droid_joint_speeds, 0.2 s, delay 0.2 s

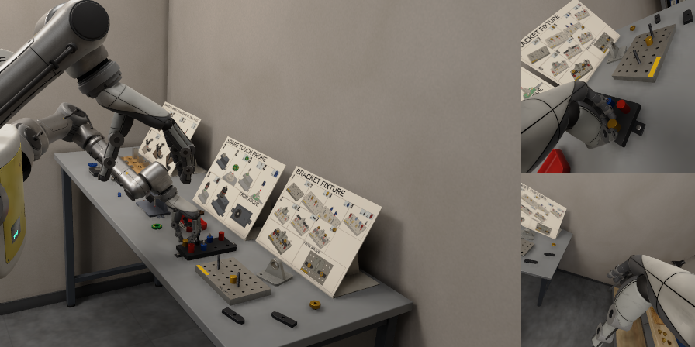R joints 14 110 35 103 -72 95 -153, 400 -395 541, 0 0 -100, 100 0 0, 104, tips 9 -10 133, 25 112 135, 7 113 135, -11 113 131. L joints 31 87 -62 120 39 -33 53, 552 414 44, 0 0 -100, -96 26 0, 11, tips 16 -37 134, 26 -67 136, 6 -60 134, -11 -44 70. Torso joints 768. Base. Camera 380 -1227 815, 23 92 -31, 97 -22 7

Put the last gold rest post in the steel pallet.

[-0.05, 0.02, 0.03, -0.01, 0.01, -0.02, 0.00, 0.00, 0.000, 0.000, 0.000, 0.000, 0.000, 0.000, 0.000, 0.000, 0.000, 0.000, 0.000, 0.000, 0.44, -0.13, 0.02, 0.17, 0.30, -0.48, 0.01, 1.00, 0.000, -0.006, -0.009, 0.000, 0.000, 0.000, 0.000, 0.000, 0.000, 0.000, 0.000, -0.005, -0.001, 0.000, 0.000, 0.00]
